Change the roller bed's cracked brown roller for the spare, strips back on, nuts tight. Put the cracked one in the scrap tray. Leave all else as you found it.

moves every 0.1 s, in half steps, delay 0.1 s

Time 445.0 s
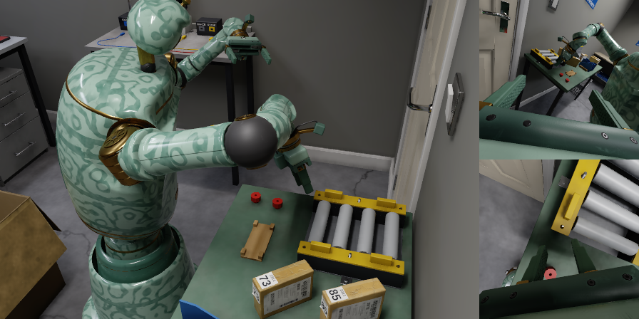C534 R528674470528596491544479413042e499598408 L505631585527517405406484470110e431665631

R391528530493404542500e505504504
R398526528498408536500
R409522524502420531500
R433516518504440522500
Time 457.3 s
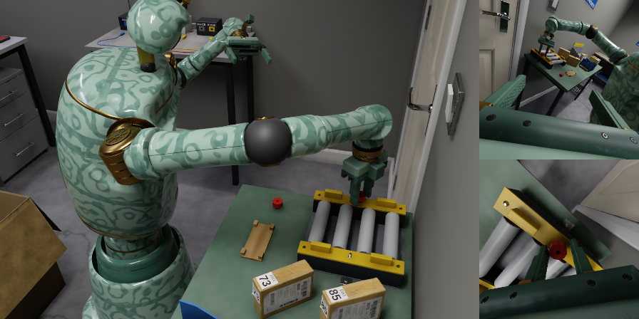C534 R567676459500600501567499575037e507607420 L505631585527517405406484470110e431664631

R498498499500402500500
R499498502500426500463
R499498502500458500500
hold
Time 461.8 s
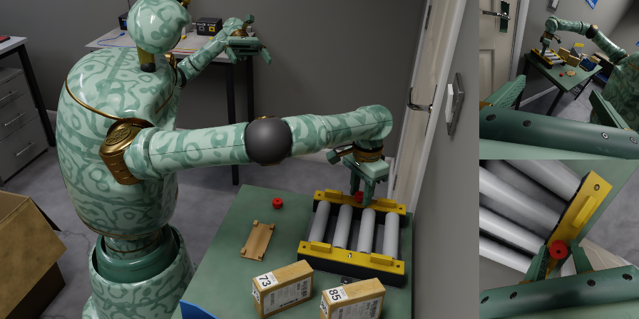C534 R567676459500600501458499591037e507607421 L505631585527517405406484470110e431664631

R497498500500446500500
R500500500500414500500
R500500500500392500500
R500498500498382499500
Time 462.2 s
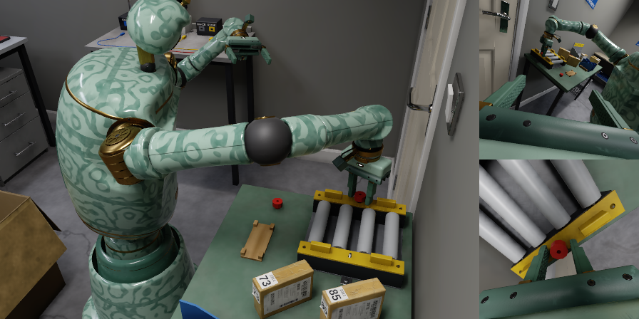C534 R567676459500600501416499555037e507607421 L505631585527517405406484470110e431664631

R498498499498380499500
R498498499500380500500
R497500500500378500500
R499498502500380500500
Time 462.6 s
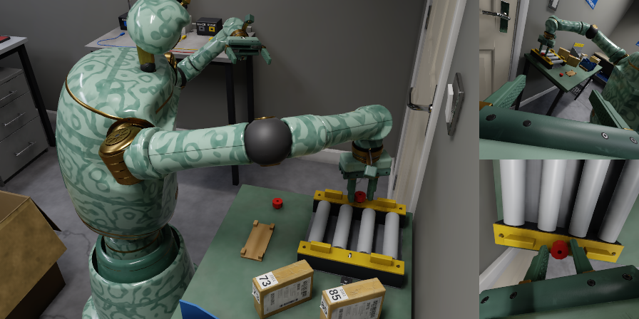C534 R567676459500600501408501461037e507607420 L505631585527517405406484470110e431664631

R500498500500380500500
R500498500500380500500
R498500499500380500500
R498498499498380499500
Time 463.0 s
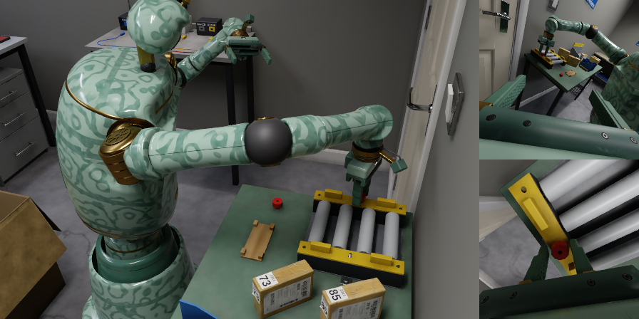C534 R567676459500600502460501408037e507607420 L505631585527517405406484470110e431664631

R500498500498380499500
R500498500500380500500
R497500500500380500500
R498500499500380500500
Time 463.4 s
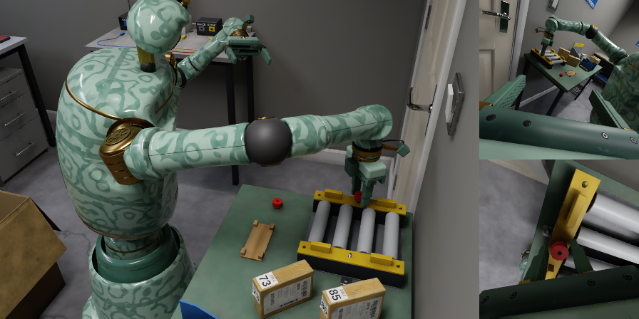C534 R567676459500600501544501410037e507607420 L505631585527517405406484470110e431664631

R500498500500380500500
R500498500500382500500
R499498502500380500500
R498498499498380499500
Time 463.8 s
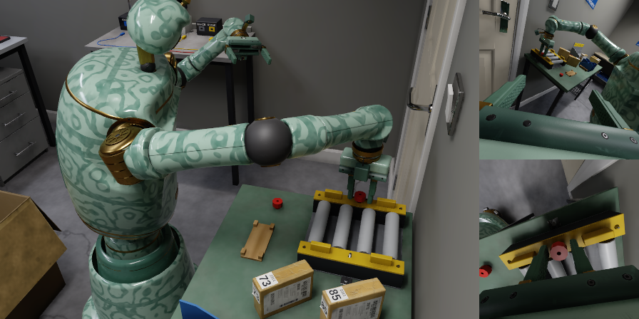C534 R567676459500600501597500476037e507607420 L505631585527517405406484470110e431664631

R498498499498380499500
R498498499500380500500
R500500500499380502500
R500500500499380502500
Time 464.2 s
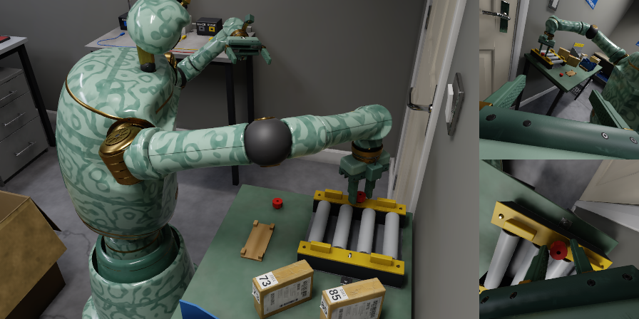C534 R567676459500600501575499566037e507607420 L505631585527517405406484470110e431664631

R499500502500382500500
R497498500500400500500
R498498499500426500463
R500498500500460500500
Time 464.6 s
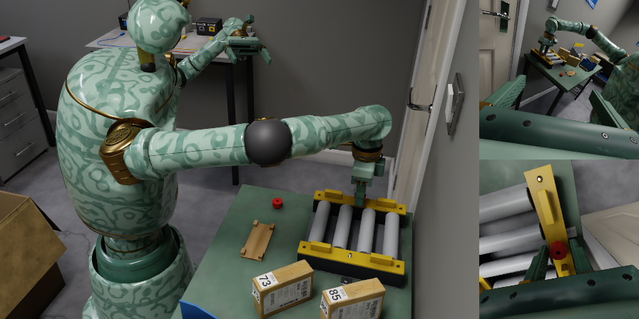C534 R567676459500600501523499597036e507607420 L505631585527517405406484470110e431664631

R500500500500486500500
hold
hold
hold
R499500502500528500500e499492504
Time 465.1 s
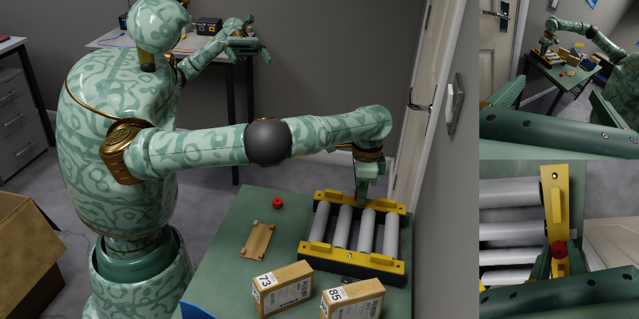C534 R567676459500600501517499599027e507607420 L505631585527517405406484470110e431664631

R499500502500558500500
R500500503500588500500
R500500503500608500500
R500500503501618498500
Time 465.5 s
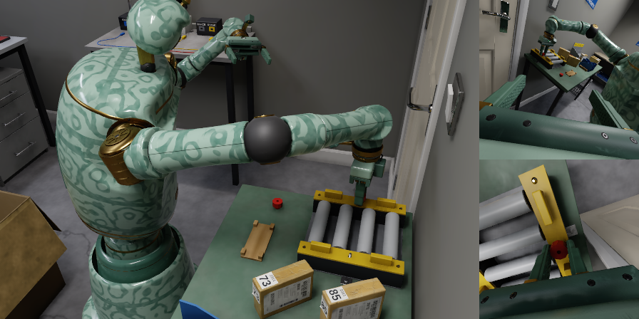C534 R567676459500600501559499581027e507606421 L505631584527517405406484470110e431665631

R500500503501620498500
R500500503501622498500
R500500503501622498500
R500500503501622498500
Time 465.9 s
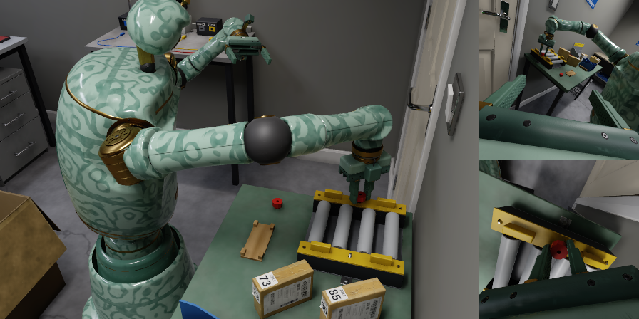C534 R567676459500600501600500508027e507606421 L505631584527517405406484470110e431665631

R500500503501622498500
R502500504501622498500
R503500503501622498500
R503500503501622498500
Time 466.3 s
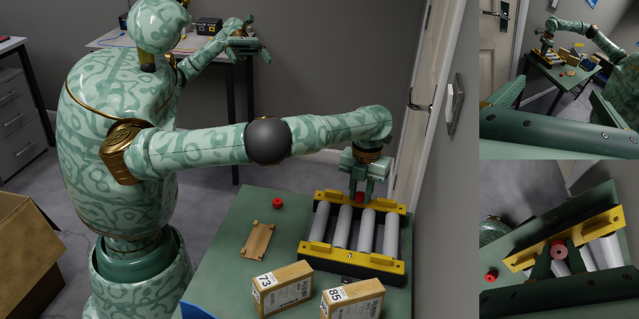C534 R567676459499600501562501422027e507607421 L505631584527517405406484470110e431665631

R503500503500622497500e499496502
R503500503500622497500
R503500503500622497500
R503500503500622497500
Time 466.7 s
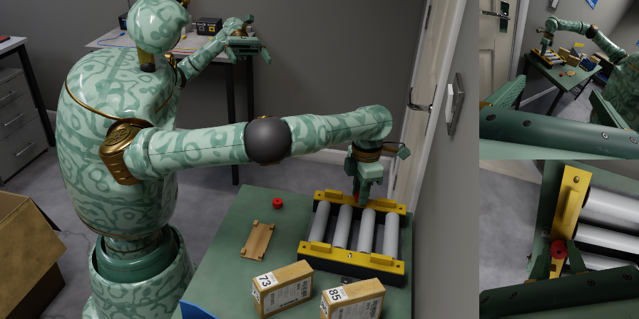C534 R567676459500600501491501400027e507607421 L505631585527517405406484470110e431664631

R503500503500622497500
R502500501501622498500
R502500501501622498500
R502500501501622498500
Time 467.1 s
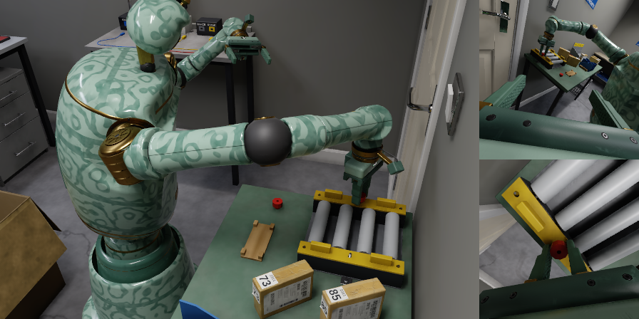C534 R567676459500600501418501443027e507607420 L505631585527517405406484470110e431664631

R502500501501622498500e499494502
R502500501501622498500
R502500501501622498500
R502500501500620497500
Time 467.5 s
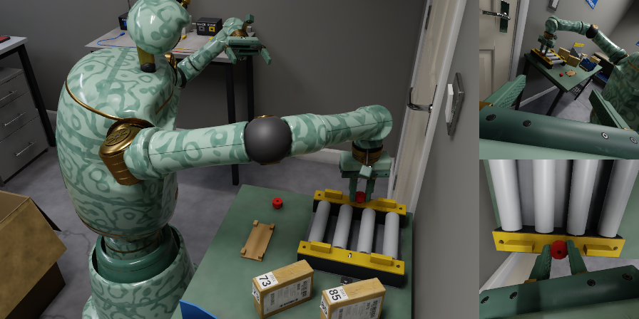C534 R567676459500600501407499536027e507606421 L505631585527517405406484470110e431665631

R502500501500616497500
R502500501501600498500
R500500500501574498510
R500500500500540500500
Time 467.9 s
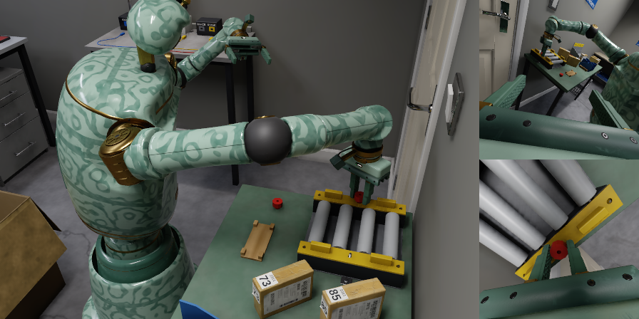C534 R567676459500600501449499586027e507606421 L505631585527517405406484470110e431665631

R500500500500514500500
hold
R500498500500496497500
R500498500501474498500
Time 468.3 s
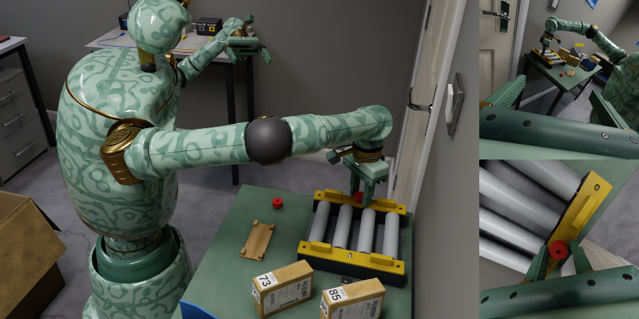C534 R567676459500600501459499591037e507607421 L505631585527517405406484470110e431665631

R499498502500446500500
R498500499500414500500
R498500499498392499500
R498500499498384499500
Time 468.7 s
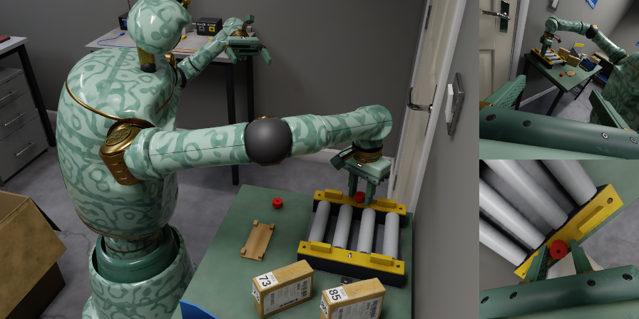C534 R567676459501600502423500563037e507607420 L505631585527517405406484470110e431665631

R500498500499380502500
R500498500499378502500
R497498500500378500500
R497498500500380500500
